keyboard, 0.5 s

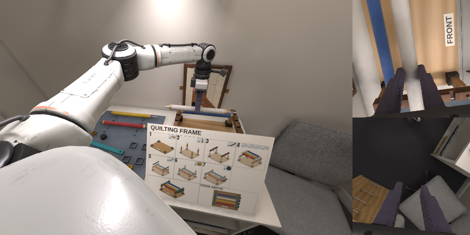R 437 229 -126, 0 100 0, -21 0 98, 34. L 110 359 498, 0 100 -1, -16 -1 -99, 27. Base. Head 40 40. Camera 553, 0 64 76, 100 0 0

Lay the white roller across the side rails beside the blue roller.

L> d52 f35 s1 x26
